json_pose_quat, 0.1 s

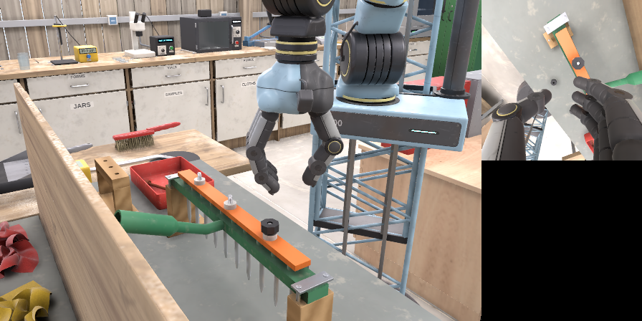R 600 -39 230, 1 -1 -100, 39 -92 1, 37, tips 0 -31 175, 30 30 178, 0 30 178, -30 30 178. Camera 1210 144 495, -85 -38 -36, -40 92 -1
{"arm": {"position": [0.600, -0.039, 0.230], "rotation": [0.004, 0.980, 0.197, 0.004], "gripper": 0.037, "thumb": [0.000, -0.031, 0.175], "index": [0.030, 0.030, 0.178], "middle": [0.000, 0.030, 0.178], "ring": [-0.030, 0.030, 0.178]}}

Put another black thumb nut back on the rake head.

{"arm": {"position": [0.571, -0.036, 0.212], "rotation": [0.003, 0.922, 0.388, 0.004], "gripper": 0.038, "middle": [0.000, 0.029, 0.178], "ring": [-0.030, 0.029, 0.179]}}
